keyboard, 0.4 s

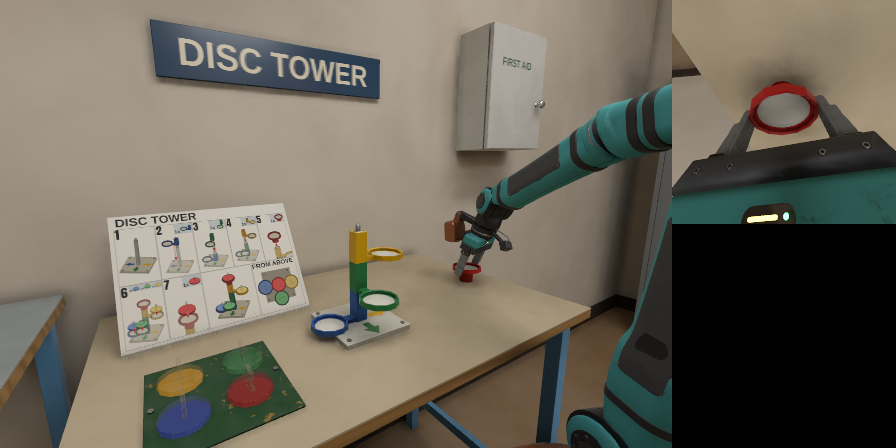R 405 328 969, -21 94 27, -77 0 -63, 82. Camera 369, 0 18 98, 100 2 0

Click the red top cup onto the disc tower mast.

> a8 r17 s5 x14
